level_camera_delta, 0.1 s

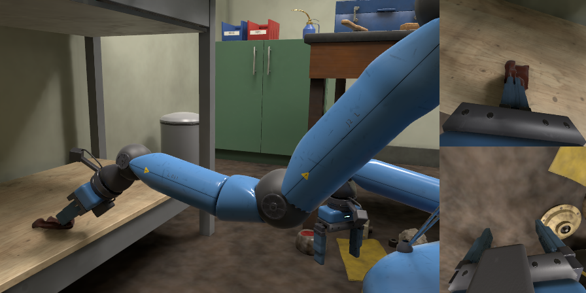R 292 433 851, 0 100 0, 93 0 36, 94. L -341 314 787, -76 61 21, 26 0 97, 3. Camera 590, 0 19 98, 100 -1 0

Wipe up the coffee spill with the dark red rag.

R500500500 L497501499500499500499
